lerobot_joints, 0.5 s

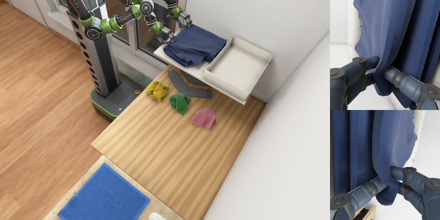R joints -44 6 112 -24 -100 25, 551 53 386, 92 6 -38, 36 21 91, 0, tips 0 -4 143, 12 12 146, -12 14 147. L joints 7 -8 129 7 -96 -6, 551 237 388, 91 -7 -41, -41 -4 -91, 1, tips 0 5 142, 12 -14 146, -12 -13 145. Torso joints 832. Base. Camera 1067 -795 1241, -27 44 -85, 81 59 5
{"right_j1.pos": -43.6, "right_j2.pos": 6.3, "right_j3.pos": 112.2, "right_j4.pos": -23.5, "right_j5.pos": -99.6, "right_j6.pos": 25.5, "right_grip.pos": 0, "right_thumb_x.pos": 0.0, "right_thumb_y.pos": -4.0, "right_thumb_z.pos": 143.1, "right_index_x.pos": 11.5, "right_index_y.pos": 12.3, "right_index_z.pos": 145.6, "right_middle_x.pos": -11.5, "right_middle_y.pos": 14.1, "right_middle_z.pos": 146.7, "left_j1.pos": 6.5, "left_j2.pos": -7.9, "left_j3.pos": 129.5, "left_j4.pos": 7.4, "left_j5.pos": -96.4, "left_j6.pos": -5.9, "left_grip.pos": 0, "left_thumb_x.pos": 0.0, "left_thumb_y.pos": 4.6, "left_thumb_z.pos": 142.0, "left_index_x.pos": 11.5, "left_index_y.pos": -13.7, "left_index_z.pos": 145.9, "left_middle_x.pos": -11.5, "left_middle_y.pos": -12.5, "left_middle_z.pos": 144.9, "t1.pos": 832.3, "forward.pos": 0.0, "left.pos": 0.0, "turn_left.pos": 0.0}

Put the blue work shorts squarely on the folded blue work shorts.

{"right_j1.pos": -44.6, "right_j2.pos": 5.0, "right_j3.pos": 113.5, "right_j4.pos": -23.8, "right_j5.pos": -99.8, "right_j6.pos": 26.3, "right_grip.pos": 0, "right_thumb_x.pos": 0.0, "right_thumb_y.pos": 21.4, "right_thumb_z.pos": 126.2, "right_index_x.pos": 11.5, "right_index_y.pos": -9.6, "right_index_z.pos": 134.8, "right_middle_x.pos": -11.5, "right_middle_y.pos": -10.5, "right_middle_z.pos": 134.9, "left_j1.pos": 7.0, "left_j2.pos": -9.8, "left_j3.pos": 130.7, "left_j4.pos": 7.5, "left_j5.pos": -95.9, "left_j6.pos": -6.4, "left_grip.pos": 0, "left_thumb_x.pos": 0.0, "left_thumb_y.pos": -18.2, "left_thumb_z.pos": 127.7, "left_index_x.pos": 11.5, "left_index_y.pos": 8.5, "left_index_z.pos": 134.8, "left_middle_x.pos": -11.5, "left_middle_y.pos": 7.4, "left_middle_z.pos": 135.3, "t1.pos": 832.3, "forward.pos": 0.0, "left.pos": 0.0, "turn_left.pos": 0.0}
